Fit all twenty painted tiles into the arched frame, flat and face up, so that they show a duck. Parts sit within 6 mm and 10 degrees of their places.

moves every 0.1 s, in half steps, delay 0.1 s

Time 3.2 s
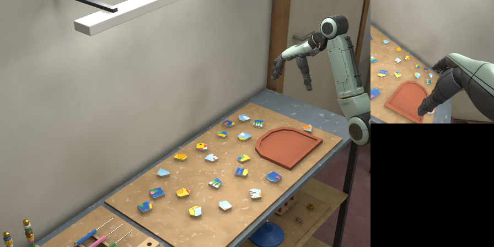C533 R588724658500600500423500564115t519487648i527625649m505626650r484626645e638734595

hold
Rm500498500
Ri497500500m500477498r500488501
Ri495500500m501448482r500451492
Ri493500499m502436455r502430465
Rm502453450r503440438
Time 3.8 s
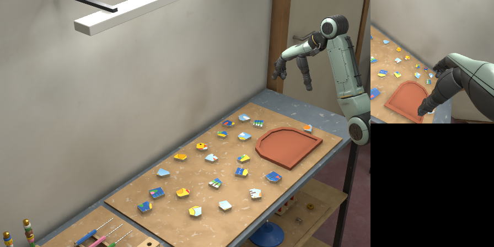C533 R588724658500600500423500564099t519487648i524624649m506586640r483592643e638734595

Rm502480464r504472445
hold
Rm500498492r500500491
Rm500500494
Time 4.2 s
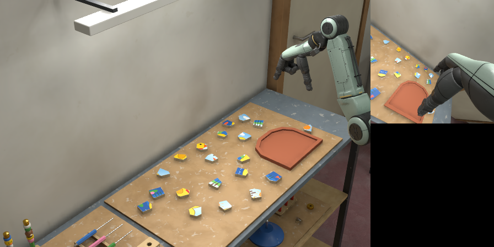C533 R588724658500600500423500564081t520487647i520621650m508553595r487548581e638734595

Rm500500496 B503500500
B512500498
B525500497
B536500495
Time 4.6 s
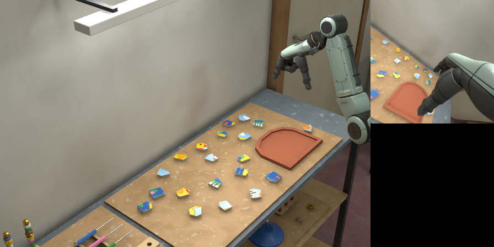C533 R586723660500600500423499564081t520487647i520621650m508553590r487548580e637734596

B545500494
B551500493
B554500493
B554500493
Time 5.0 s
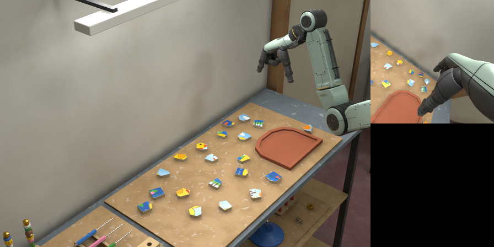C533 R572724675500600500425500566081t520487647i520621650m508553590r487548580e624734609

B551500493
B545500493
B537500495
B527500496
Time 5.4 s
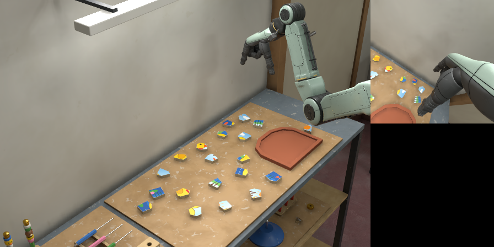C533 R559725692500600500426500567081t520487647i520621650m508553590r487548580e609734625

B515500498
hold
hold
hold
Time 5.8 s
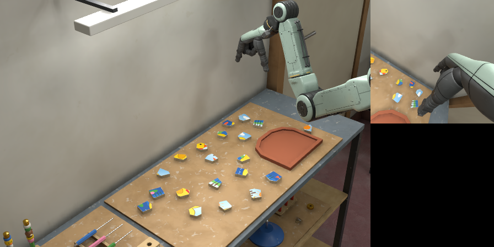C533 R556724696500600500426500568081t520487647i520621650m508553590r487548580e604734631

hold
hold
hold
hold
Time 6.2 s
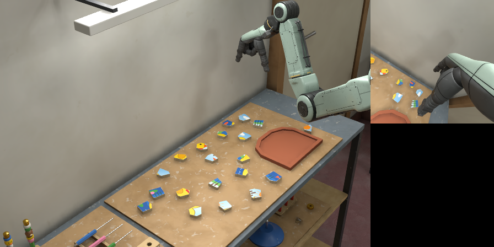C533 R556724696500600500426500567081t520487647i520621650m508553590r487548580e604734631

hold
R500522497t500503501i500498500
R498550494500502500500t500506501i500494500
R498578490t500509501i500492500
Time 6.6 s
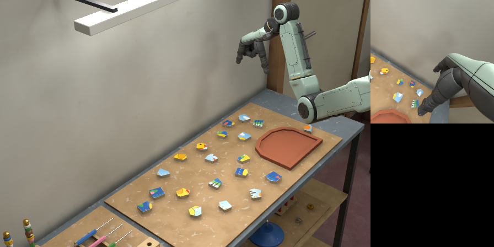C533 R556727695500600500426500568078t520488648i520617651m508553590r487548580e604735630

R499594488500502500500t500510500i500493499
R499604488500504500500t500511500i500493499
R498606487500504500500t500511500i500492500
R498606487500504500500t500511500i500490496
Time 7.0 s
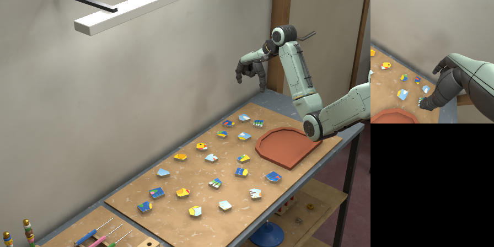C533 R555748693500600500428500569060t520502649i520608650m508553590r487548580e608747619

R498606487t500510496i500489490
R498604487503502500500t500510490i501490485
R498604487503504500500t501510484i502491485
R498602487500504500500i501497492
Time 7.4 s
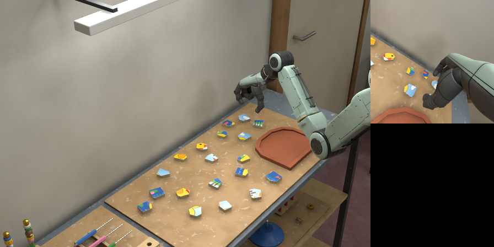C533 R555772690500600500429500571038t520516642i521593637m508553590r487548580e613756607

R499596488500504500500t502505490i501497496
R500576490t501506494i498503506r500500499
R500552493t501509495i499497505m500500497r500500497
R499526496t500501499i501499498m500499500r500500499
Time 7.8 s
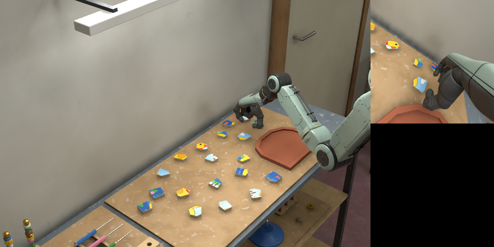C533 R555791688500600500431501573029t522524629i521591635m508553590r487548580e616762598

Rt499501502i501494495m500500499r500500499
R500500500t500497501i500504499m500500501r500500501
Rt500498500i500501498r500500501
R499502498m500500501
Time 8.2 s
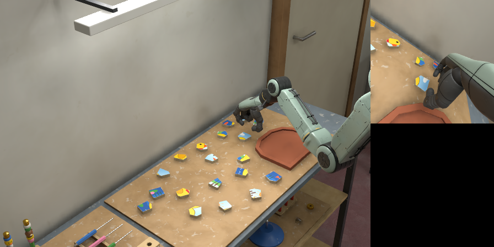C533 R555793687500600500431500572027t522525629i522589633m508552589r487548579e617763597

R489514491
R478528483
R481530484
R488526489
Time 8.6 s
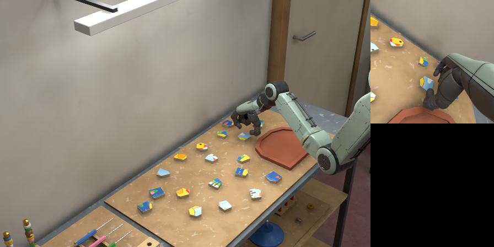C533 R552797685500600500431500572027t522524629i522588630m508552589r487548579e617763595

R495524496
R500524500
R502520499
R500512500501502502500
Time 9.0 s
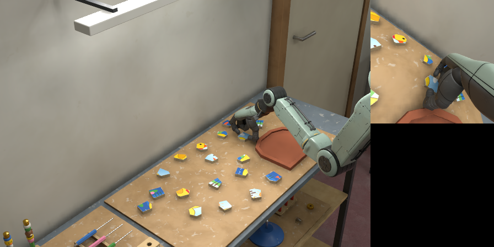C533 R551802684500600500431500572027t522524629i522588630m508552589r487548579e617764593

hold
R502502499500500500500
hold
R500502500
hold
R500504500
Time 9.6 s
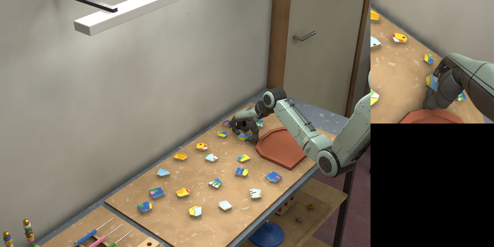C533 R551803684500600500432500573027t522524629i522588630m508552589r487548579e617764593

R500506500
R500506500
R502508499
R503508500t500499500
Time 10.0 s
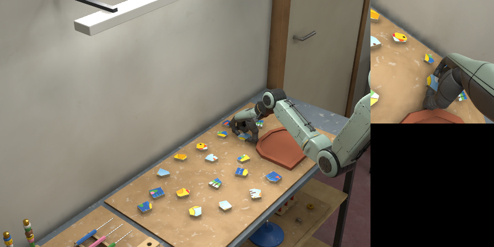C533 R550804684500600500432500573027t522524629i522588630m508552589r487548579e617764593

R503506500
R500506500
R500508500
R502510499
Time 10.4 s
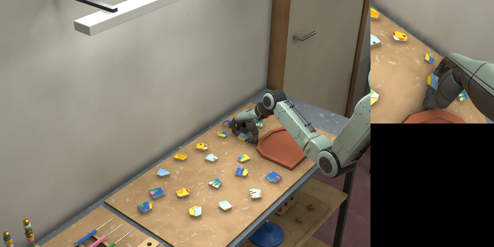C533 R550805684500600500432500573027t522524629i522588630m508552589r487548579e617764593

R502510499
R500500500i499501502
hold
Rt499499500
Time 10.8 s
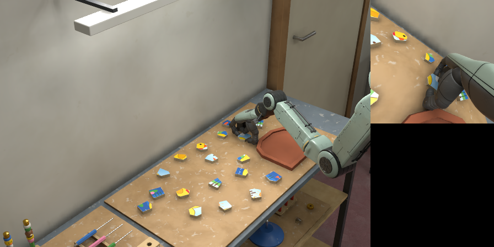C533 R551805684500600500432500573028t522524629i522588630m508552589r487548579e617764592

Ri500502501
Rt500501500
hold
R500500500i499502501
R502488499
R500480500t500502500i500498501
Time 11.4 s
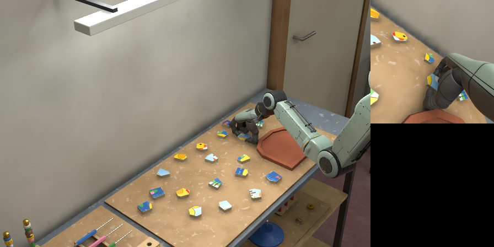C533 R551805684500600500432500573027t522525629i522589631m508552589r487548579e617764592

Rt500505500i500496499
R500496500
Rt500504500i500497499
Ri501495500
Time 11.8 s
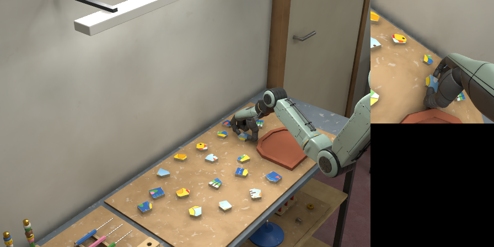C533 R551802684500600500432500573021t522529629i522586630m508552589r487548579e617764593

hold
Rt500498500i500499500
R500500500t500501499i500498499m500500498r500500498
Rt501504498i501496498m500500496r500500496
Ri501495498
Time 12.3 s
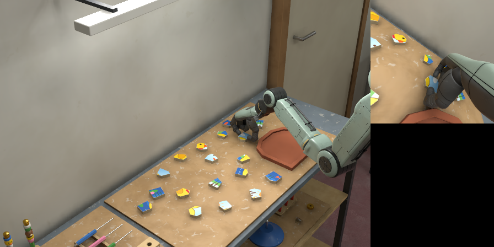C533 R551802684500600500432500573021t522528629i523584631m508552588r487548578e617764593

Rt501506498i501493498m500500496r500500496
Rm500500496r500500497
Rm500500496r500500497
Rm500500496r500501497
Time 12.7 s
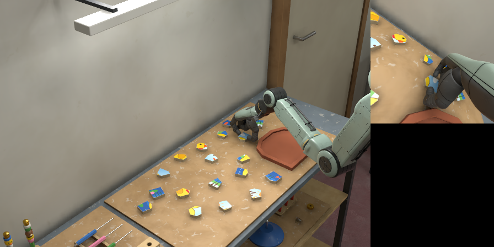C533 R551802684500600500432500573021t523528629i523583631m508552583r487548574e617764593

Rt500506498m500500496r500501497
R500498500
R500494500m500500497r500501497
R500486500
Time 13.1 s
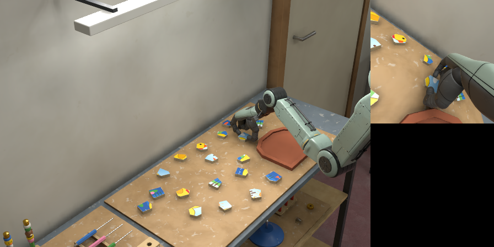C533 R551802684500600500432500573021t523528629i523583631m508552579r487549570e617764593

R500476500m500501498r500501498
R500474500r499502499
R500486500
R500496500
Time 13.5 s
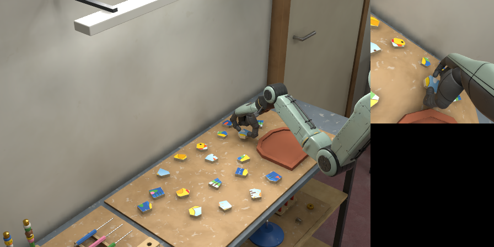C533 R551797684500600500432500573021t523528629i523583631m508553576r486551568e617764594

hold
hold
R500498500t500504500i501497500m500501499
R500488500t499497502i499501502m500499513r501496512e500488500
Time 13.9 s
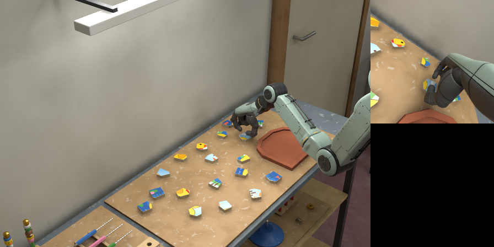C533 R551797684500600500432500573012t523534627i524577629m508554576r486552568e616764594

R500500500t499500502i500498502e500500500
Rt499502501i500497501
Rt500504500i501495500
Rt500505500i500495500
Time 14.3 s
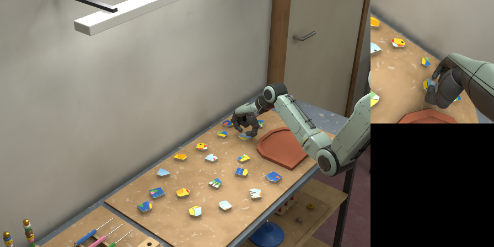C533 R551797684500600500432500573009t522535629i524574631m508552589r487548579e617764594

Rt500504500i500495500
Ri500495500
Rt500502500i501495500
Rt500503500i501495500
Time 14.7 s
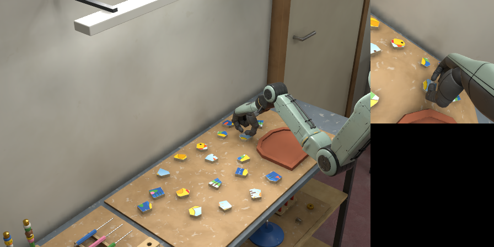C533 R551797684500600500432500573002t522540629i524569631m508552589r487548580e616764594

Rt500504500i501495500
Rt500505500i500496500
Rt500501500i499505500
R509486506t500496500i499510500
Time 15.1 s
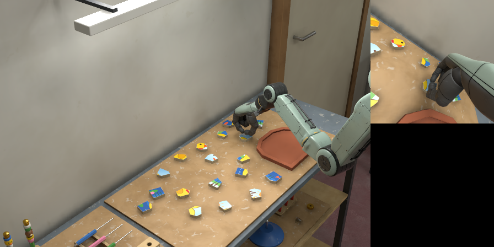C533 R551797684500600500432500573000t522544629i525563631m508552589r487548580e616764594

R521472512t500492500i498512500
R526482516t500489501i498511500
R523500515t500489501i498511499
R514506510t500490501i499511500
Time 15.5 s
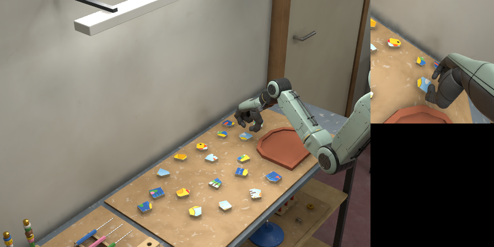C533 R555794687500600500432500573011t522535630i523578631m508552589r487548580e617763595

Rt500491500i499509500
hold
R500500500t500496499
R497502500
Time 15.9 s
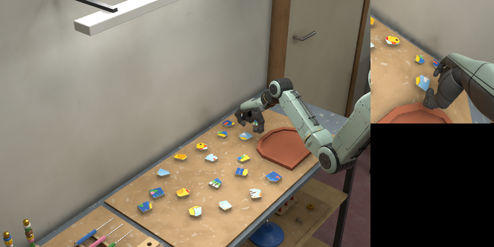C533 R556795688500600500432500573027t522525630i522588631m508552589r487548580e618763596

R490508492
R480516482
R480522482
R488524486
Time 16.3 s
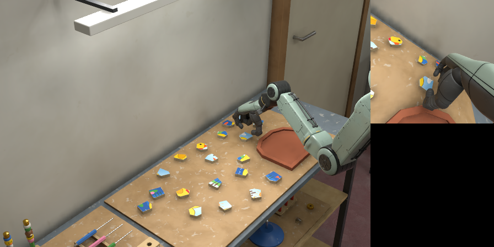C533 R553797685500600500432500573028t522524629i522588631m508552589r487548580e617763595

R495524493
R499520498t500502500i500498500
R500512500t500505500i500495500
R500506500t500505500
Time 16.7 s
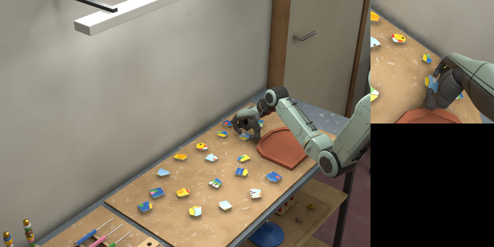C533 R552802684500600500432500573027t522524629i522587631m508552589r487548580e618764593

Rt500505500i501495500
Ri501495500
R500500500t500498499i500499499
Rt500501498i500497498m500500499r500501499
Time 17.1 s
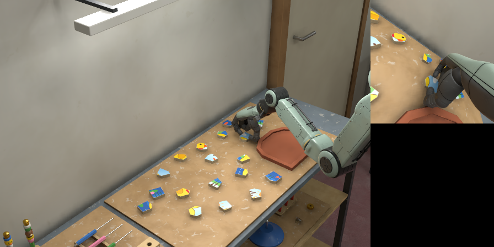C533 R552802684500600500432500573021t522528630i523583631m508552589r487548580e618764593

Rt501504498i501495497m500500496r500500496
hold
Rt500506498i501493498m500500496r500500496
R500496500t500505498m500500496r500500497
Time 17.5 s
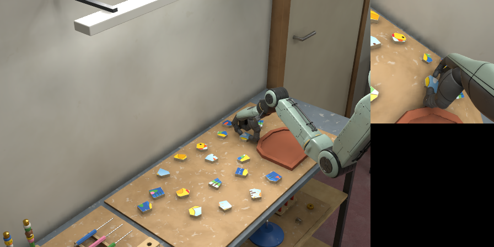C533 R552802684500600500432500573021t523528629i523583630m508553586r487548576e618764593

R498490501m500500496r500500497
R498480501m500500496r500500497
R500472500
R500480500m500500496r500501497
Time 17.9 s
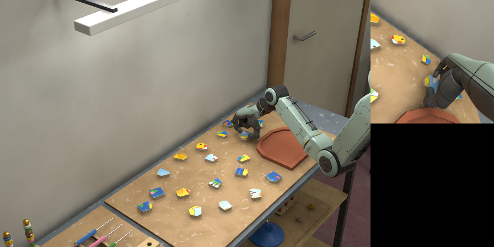C533 R552799684500600500432500573021t523528629i523583631m508553581r487548572e617764593

R500492500
hold
Rm500501498r500501498
hold
R500490500e498490501
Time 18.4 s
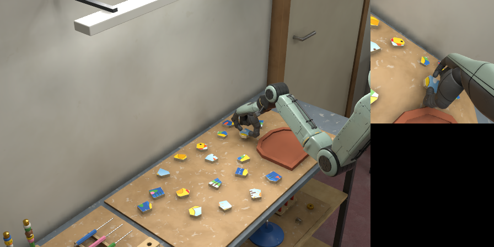C533 R552797684500600500432500573021t523528629i523583631m508553577r487549569e617764594

R500474500r499502499e498474501
R500460500e498462501
R500456497e498458501
R500460497e500458500
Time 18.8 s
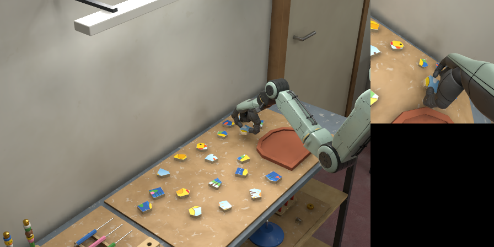C533 R552792684500600500432500573021t523528629i523583631m508554576r486552567e617759594

R500474500e500468500
hold
hold
hold
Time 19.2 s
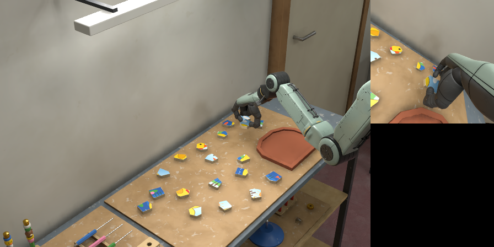C533 R552786684500600500432500573021t523528629i523583631m508554576r486552567e617752594

hold
R509500499500488500500
R520502498500474500500
R530506498500458500500
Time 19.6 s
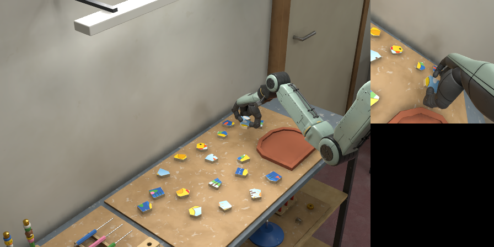C533 R553786684500600500429500570021t523528629i523583631m508554576r486552567e618753594

R539510500500446500500
R542510500497442500500
R542510497497442500500
R540508498500442500500
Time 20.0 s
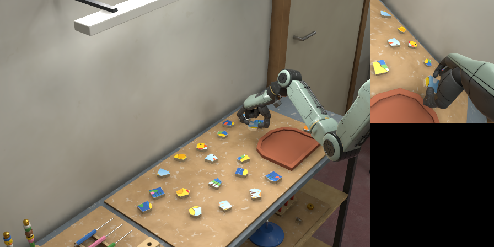C533 R561789684500600500408500539021t523528629i523583631m508554576r486552567e621751599

R540510498500440500500
R542510497497440500500
R543510499497442500500
R542508500500442500500
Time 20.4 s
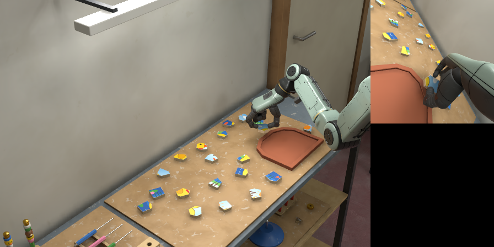C533 R570791683500600500400500495021t523528629i523583631m508554576r486552567e623747608

R540506498499442498500
R539504497499442498500
R538504498499446498500
R530508498499458498500
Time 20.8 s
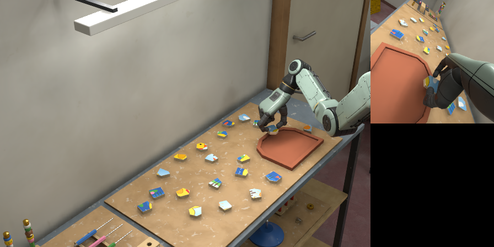C533 R579793683500600500412500452021t523528629i523583631m508554576r486552567e623741618

R522510499499470498500
R512506499499484498500
hold
hold
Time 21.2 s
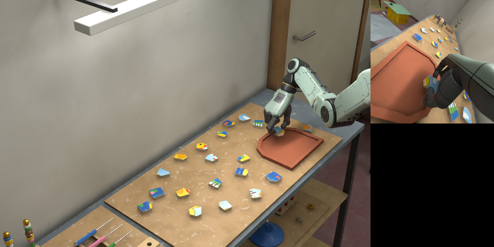C533 R584794682500600500426499432021t523528629i523583631m508554576r486552567e622736623

hold
R495506503500496500500t498505498
R493510507500494500500
R495512506
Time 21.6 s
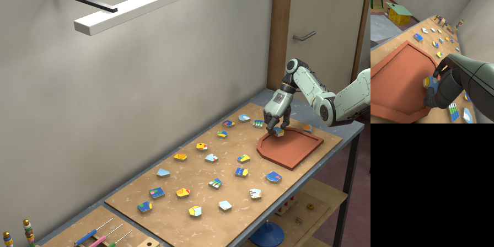C533 R583795683500600500428500431021t522528629i523583631m508554576r486552567e622736624

R498514501
R500514500
R500512500
R498510501
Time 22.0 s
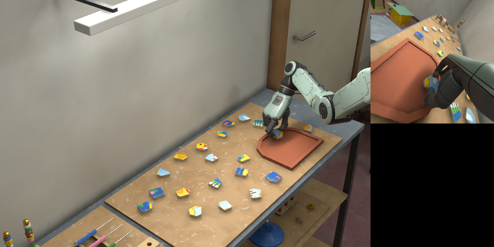C533 R583798683500600499428500430021t521528629i523583631m508554576r486552567e621734625

R497510502
R498506504
R500502503t501504499i501494498
Rt500501500i500498500
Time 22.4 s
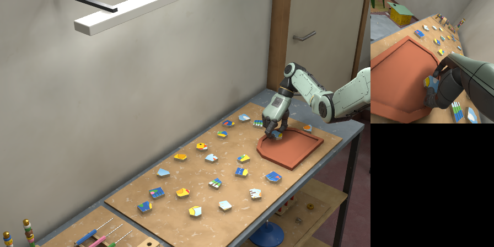C533 R583800684500600499428500430021t522528629i523583631m508554576r486552567e621734626

R498500501t499500500i500501500
Rt499499500
Rt499498500i500502500
Rt500497500i500503500m500499502r500499502
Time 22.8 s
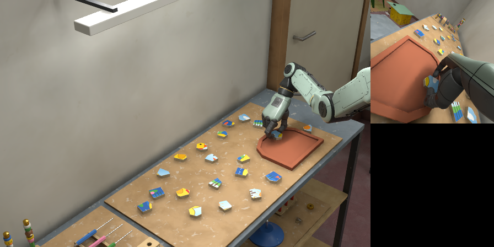C533 R582800684500600500428500430022t521528629i523584631m508554576r486552567e621733626

Rm500499507r500498506
Rt501499500
Rm500500507r501499507
Rm500500507r501499506
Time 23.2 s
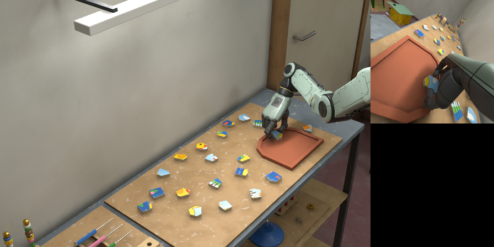C533 R582800684500600500428500430026t522525629i523587631m508553582r486550573e621733626

Rm500500506r501499505
Rr500499503
Ri500500499
R500498500
R500488500r500500501
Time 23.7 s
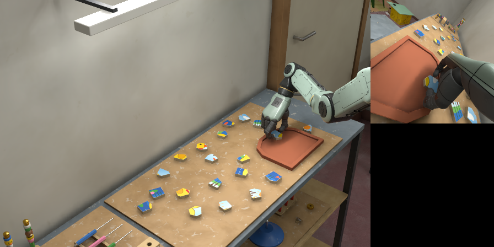C533 R582800684500600500428500430026t522525629i523587631m508552589r487548579e621733626

R496474498t500499499i499502500
R480468485t500498499i499503500
R456468469500504500500t500498500
R429474452500506500500
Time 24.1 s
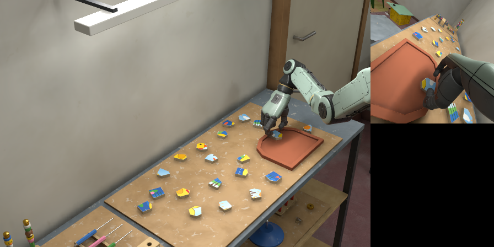C533 R581795683500600500428500430027t522524628i522588630m508553589r487548580e620735625

R410484439500508500500
R401492433500508500500
R401496433500508500500
R402498434498508501500
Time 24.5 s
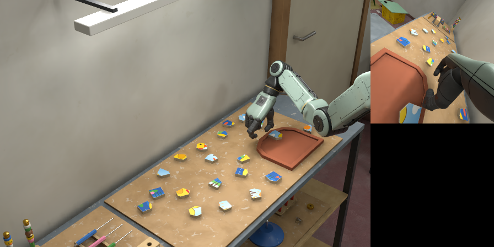C533 R562791670501600500424501435029t522523629i522590630m508553589r487548580e614741615

R404498433498508501500
R401498433500508503500
R401500433500508503500
R401500433500510503500
